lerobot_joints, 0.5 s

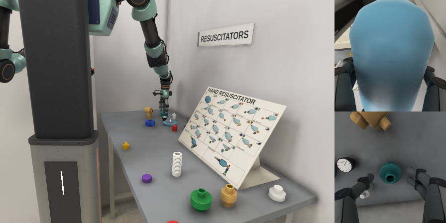R joints 33 15 39 13 -74 -25, 553 -393 42, -1 0 -100, 98 22 -1, 68, tips 0 -43 146, 12 42 147, -12 42 146. L joints -7 13 122 51 -107 -154, 357 145 233, -2 -57 -82, 100 6 -7, 117, tips 0 67 146, 12 -67 147, -12 -67 147. Torso joints 937. Base. Camera -816 -286 396, 96 -9 -25, -8 -100 4
{"right_j1.pos": 33.5, "right_j2.pos": 15.3, "right_j3.pos": 38.7, "right_j4.pos": 13.1, "right_j5.pos": -73.7, "right_j6.pos": -25.1, "right_grip.pos": 54, "right_thumb_x.pos": 0.0, "right_thumb_y.pos": -43.4, "right_thumb_z.pos": 145.9, "right_index_x.pos": 11.5, "right_index_y.pos": 41.9, "right_index_z.pos": 146.8, "right_middle_x.pos": -11.5, "right_middle_y.pos": 42.2, "right_middle_z.pos": 146.4, "left_j1.pos": -6.9, "left_j2.pos": 13.3, "left_j3.pos": 122.2, "left_j4.pos": 50.9, "left_j5.pos": -106.7, "left_j6.pos": -154.4, "left_grip.pos": 93, "left_thumb_x.pos": 0.0, "left_thumb_y.pos": 67.0, "left_thumb_z.pos": 146.1, "left_index_x.pos": 11.5, "left_index_y.pos": -67.1, "left_index_z.pos": 146.9, "left_middle_x.pos": -11.5, "left_middle_y.pos": -67.3, "left_middle_z.pos": 147.0, "t1.pos": 936.7, "forward.pos": 0.0, "left.pos": 0.0, "turn_left.pos": 0.0}

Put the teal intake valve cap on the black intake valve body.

{"right_j1.pos": 36.9, "right_j2.pos": 14.7, "right_j3.pos": 29.6, "right_j4.pos": 12.4, "right_j5.pos": -67.9, "right_j6.pos": -26.5, "right_grip.pos": 55, "right_thumb_x.pos": 0.0, "right_thumb_y.pos": -43.7, "right_thumb_z.pos": 145.9, "right_index_x.pos": 11.5, "right_index_y.pos": 42.2, "right_index_z.pos": 146.8, "right_middle_x.pos": -11.5, "right_middle_y.pos": 42.5, "right_middle_z.pos": 146.4, "left_j1.pos": -7.0, "left_j2.pos": 13.4, "left_j3.pos": 122.3, "left_j4.pos": 51.2, "left_j5.pos": -106.6, "left_j6.pos": -154.3, "left_grip.pos": 81, "left_thumb_x.pos": 0.0, "left_thumb_y.pos": 17.9, "left_thumb_z.pos": 146.2, "left_index_x.pos": 11.5, "left_index_y.pos": -25.1, "left_index_z.pos": 148.9, "left_middle_x.pos": -11.5, "left_middle_y.pos": -25.6, "left_middle_z.pos": 149.3, "t1.pos": 936.7, "forward.pos": 0.0, "left.pos": 0.0, "turn_left.pos": 0.0}
